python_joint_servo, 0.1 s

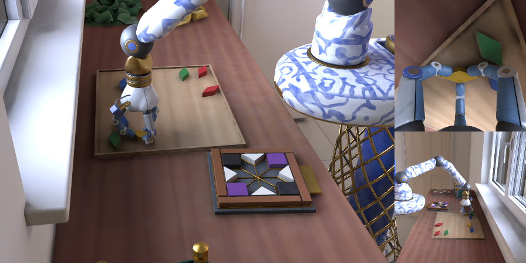R joints -29 62 -34 86 45 46 47, 584 63 18, 0 1 -100, 33 -94 -1, 31, tips 0 -25 132, 21 11 132, -20 11 132. Torso joints 567. Base. Camera 640 1050 667, -17 -82 -54, -98 18 3
arm.servo_j([-0.503, 1.087, -0.597, 1.503, 0.790, 0.800, 0.821])
arm.gripper.move(0.031)
arm.move_thumb(0.000, -0.025, 0.132)
arm.move_index(0.021, 0.011, 0.132)
arm.move_middle(-0.020, 0.011, 0.132)
torso.move(0.567)
base.move(0.000, 0.000, 0.000)

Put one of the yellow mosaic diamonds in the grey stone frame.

arm.servo_j([-0.527, 1.070, -0.630, 1.515, 0.803, 0.824, 0.814])
arm.gripper.move(0.017)
arm.move_thumb(0.000, -0.023, 0.131)
arm.move_index(0.017, 0.009, 0.130)
arm.move_middle(-0.016, 0.009, 0.130)
